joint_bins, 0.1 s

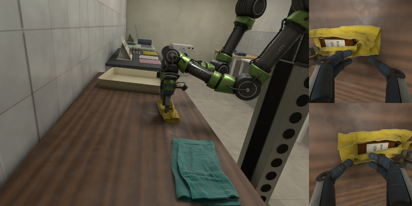R joints -20 15 94 -28 -112 -86, 526 -82 887, -2 23 -97, -10 97 23, 39, tips 0 -28 146, 12 27 147, -12 28 146. L joints -21 15 93 -28 -114 -83, 524 70 887, -2 -23 -97, 7 97 -23, 39, tips 0 29 145, 12 -28 146, -12 -27 146. Torso joints 661. Base. Camera 658 933 1249, -8 -92 -37, -99 4 10

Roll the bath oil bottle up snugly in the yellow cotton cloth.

128 128 128 128 128 128 79 128 128 128 128 128 128 128 128 128 128 128 128 128 128 128 80 128 128 128 128 128 128 128 128 128 128 128 128 128
